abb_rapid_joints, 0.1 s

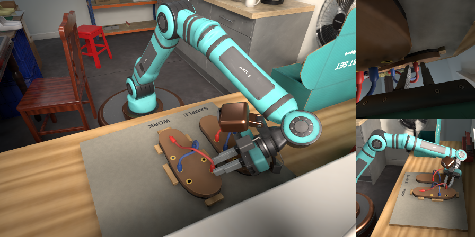R joints -19 36 73 -50 103 122, 896 111 59, -16 -84 -51, 98 -18 0, 26. Camera 1247 -95 533, -75 21 -62, 27 96 0
MoveAbsJ [-19.0,35.7,73.5,-50.2,103.1,122.3], vmax, fine, tool0;
g_MoveTo 25.9;

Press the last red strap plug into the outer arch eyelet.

MoveAbsJ [-19.9,34.1,73.4,-49.4,100.1,119.2], vmax, fine, tool0;
